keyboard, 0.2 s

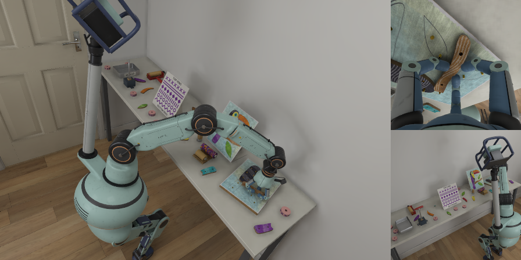R 443 957 737, -4 100 0, -57 -2 -82, 24, tips 0 -22 132, 17 10 132, -16 9 132. Base. Camera 981, 9 63 77, 99 -15 0

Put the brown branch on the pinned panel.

> f4 x15
